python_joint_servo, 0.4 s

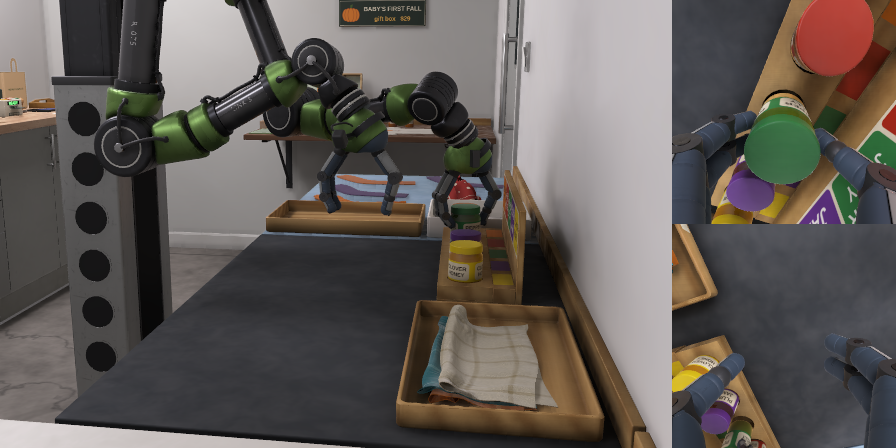R joints -1 -16 135 -9 -80 -168, 402 -234 162, 0 0 -100, -98 22 0, 72, tips 0 -45 145, 12 44 146, -12 44 147. L joints -32 20 83 -31 -77 -129, 578 -20 99, 0 0 -100, 94 33 0, 48, tips 0 33 145, 12 -32 147, -12 -32 147. Torso joints 682. Base. Camera 543 -1452 399, -14 97 -21, 99 15 0
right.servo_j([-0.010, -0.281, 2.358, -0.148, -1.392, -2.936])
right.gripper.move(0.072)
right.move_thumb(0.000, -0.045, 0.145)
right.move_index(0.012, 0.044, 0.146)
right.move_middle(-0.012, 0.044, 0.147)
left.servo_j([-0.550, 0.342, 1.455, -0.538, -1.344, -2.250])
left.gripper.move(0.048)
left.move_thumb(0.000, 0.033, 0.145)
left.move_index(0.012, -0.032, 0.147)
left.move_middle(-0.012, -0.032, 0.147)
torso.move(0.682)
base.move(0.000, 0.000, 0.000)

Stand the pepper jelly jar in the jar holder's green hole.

right.gripper.move(0.073)
right.move_thumb(0.000, -0.046, 0.145)
right.move_index(0.012, 0.045, 0.146)
left.servo_j([-0.550, 0.338, 1.427, -0.542, -1.315, -2.233])
left.gripper.move(0.033)
left.move_thumb(0.000, 0.018, 0.141)
left.move_index(0.012, -0.019, 0.144)
left.move_middle(-0.012, -0.019, 0.145)
